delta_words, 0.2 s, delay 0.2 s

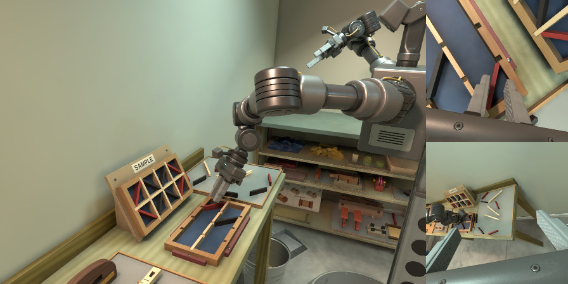R 431 57 1300, -80 58 -19, 9 42 90, 110. L 19 460 826, -45 87 -18, -37 0 93, 22. Camera 509, 1 32 95, 100 -2 0

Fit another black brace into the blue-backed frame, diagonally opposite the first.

R away 1 L left 19 up 16 away 57 ccw 10
